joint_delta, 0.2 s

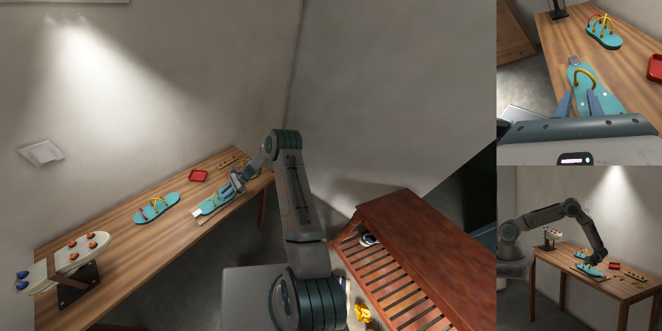R joints 0 61 10 90 51 58 37, 545 238 91, -28 74 -61, 94 34 -1, 29. Torso joints 589. Base. Camera 5 144 825, 72 -5 -70, -7 -100 0

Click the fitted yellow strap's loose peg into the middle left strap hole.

R504553508424500541512500 B500500500
